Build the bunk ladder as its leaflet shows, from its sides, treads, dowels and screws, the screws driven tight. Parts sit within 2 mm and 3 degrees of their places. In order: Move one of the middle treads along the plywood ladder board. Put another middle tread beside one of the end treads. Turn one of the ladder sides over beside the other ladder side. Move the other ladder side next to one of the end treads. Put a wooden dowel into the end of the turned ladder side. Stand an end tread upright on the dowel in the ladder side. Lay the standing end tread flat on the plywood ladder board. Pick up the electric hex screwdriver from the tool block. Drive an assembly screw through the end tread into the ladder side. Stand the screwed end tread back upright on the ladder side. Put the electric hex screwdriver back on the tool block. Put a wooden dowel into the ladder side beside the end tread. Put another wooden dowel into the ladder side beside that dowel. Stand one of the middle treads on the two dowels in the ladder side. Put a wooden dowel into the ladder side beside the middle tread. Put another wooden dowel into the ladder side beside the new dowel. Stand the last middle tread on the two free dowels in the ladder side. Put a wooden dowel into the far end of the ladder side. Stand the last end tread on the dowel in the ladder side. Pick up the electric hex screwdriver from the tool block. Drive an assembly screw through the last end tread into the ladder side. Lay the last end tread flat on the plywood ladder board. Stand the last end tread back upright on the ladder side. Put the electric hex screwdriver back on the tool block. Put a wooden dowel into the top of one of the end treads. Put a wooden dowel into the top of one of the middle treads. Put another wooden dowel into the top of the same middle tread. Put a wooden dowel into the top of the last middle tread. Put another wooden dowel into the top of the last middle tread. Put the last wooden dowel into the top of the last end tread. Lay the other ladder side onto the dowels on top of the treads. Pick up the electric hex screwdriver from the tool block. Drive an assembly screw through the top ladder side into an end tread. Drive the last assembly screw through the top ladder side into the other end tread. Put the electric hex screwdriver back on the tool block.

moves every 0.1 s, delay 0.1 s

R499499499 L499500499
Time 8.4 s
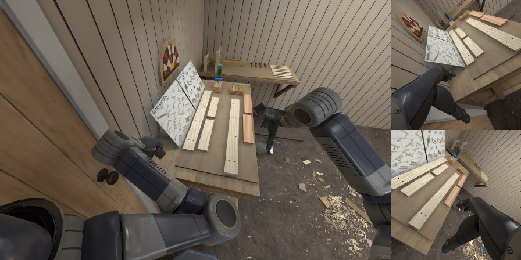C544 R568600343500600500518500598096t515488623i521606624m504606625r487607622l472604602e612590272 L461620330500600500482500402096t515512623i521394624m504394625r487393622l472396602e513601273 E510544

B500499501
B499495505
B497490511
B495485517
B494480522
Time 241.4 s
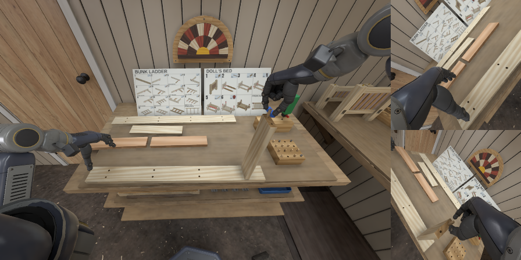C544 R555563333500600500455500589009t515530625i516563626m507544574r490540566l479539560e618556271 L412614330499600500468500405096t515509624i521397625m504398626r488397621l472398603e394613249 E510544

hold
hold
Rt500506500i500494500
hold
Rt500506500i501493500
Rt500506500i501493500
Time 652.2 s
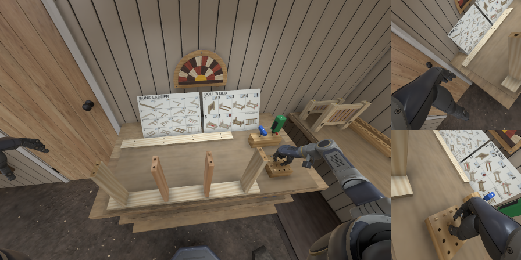C546 R616672356500600500433500575009t515530625i515564625m506543574r490540566l479539559e614601269 L358609315500600500477500403094t515508624i521398626m504399625r488398621l472400605e382599236 E496545

R499506498
R499512498500500501500
R499513499
R500511499
R500506499
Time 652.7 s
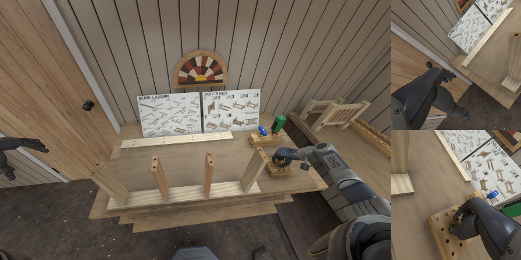C546 R616677356499600500433500575009t515530625i515564625m506543574r490540566l479539559e612603270 L358609315500600500477500403094t515508624i521398626m504399625r488398621l472400605e382599236 E496545

hold
hold
Rt499506500i500495500
hold
hold
Rt500506499i501495500
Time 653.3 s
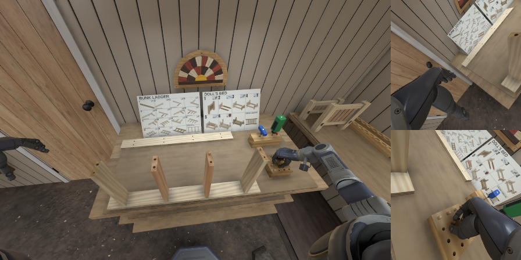C546 R616678356500600500433500575002t515534625i516559625m506543574r490540566l479539559e612603271 L358609315500600500477500403094t515508624i521398626m504399625r488398621l472400605e382599236 E496545

Rt500506499i500495500
Rt500506500i500495500
Rt500502499i500498499
Rt501506498i501494498m500500498r500501498l500500499
R500501499t501507497i501493497m500500497r500500497l500500497
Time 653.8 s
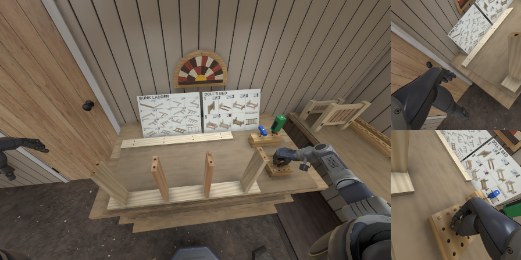C546 R616678356500600500433500575000t514537625i516557626m506543574r490540566l479539559e612603271 L358609315500600500477500403094t515508624i521398626m504399625r488398621l472400605e382599236 E496545

Rt501508497i501491497l501500497
Rm500500497r500500497
Ri501492498m500500497r500500497l501501498
Rm500500497l500500498
Rm500500497r500500497l500500498
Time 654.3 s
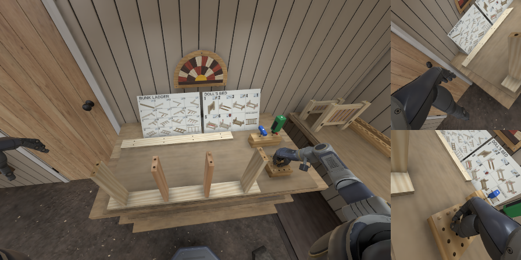C546 R616678356500600500433500575000t515538624i516556626m506544570r490540562l479540556e612603271 L358609315500600500477500403094t515508624i521398626m504399625r488398621l472400605e382599236 E496545

R501498499t501508498m500500497l500500498
R500495499
R500490499t501507499i501494498m500500497r500501499l500501499
R500484499t501505499i501496499m500500499
R500479499i501496498m500500501r499502500l500501500e508490494
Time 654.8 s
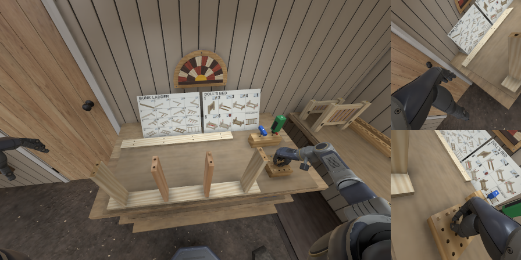C546 R616675356500600500433500575000t514537625i516556626m506544566r491540559l479540553e613602269 L358609315500600500477500403094t515508624i521398626m504399625r488398621l472400605e382599236 E496545

R500476499l500500501e509489494
R497473500r500501501e508489494
R491471501500500501500e508488495
R483468501500499502500
R474465502500498502500
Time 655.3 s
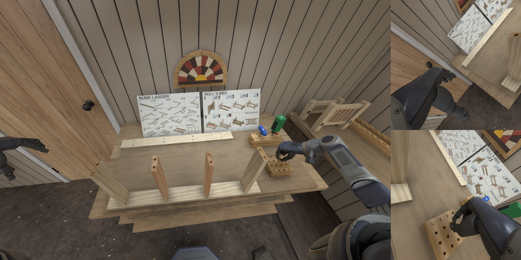C546 R613661357499600500433499575000t515538625i516556625m506544567r490542560l478540554e618596265 L358609315500600500477500403094t515508624i521398626m504399625r488398621l472400605e382599236 E496545

R467463503500498502500
R465462503500498502500
R464462502500498503500e505485502
R463462500e506482503
R463463498500499502500
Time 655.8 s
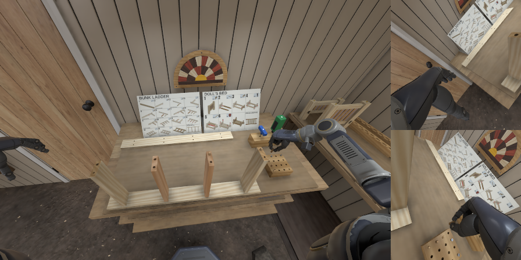C546 R595641358495600500431497572000t515538625i516556625m506544567r490542560l478540554e621589265 L358609315500600500477500403094t515508624i521398626m504399625r488398621l472400605e382599236 E496545

R463464497500498501500
R463464495
R462465492e503481507
R461466490500499500500e503479507
R461468487e501480509
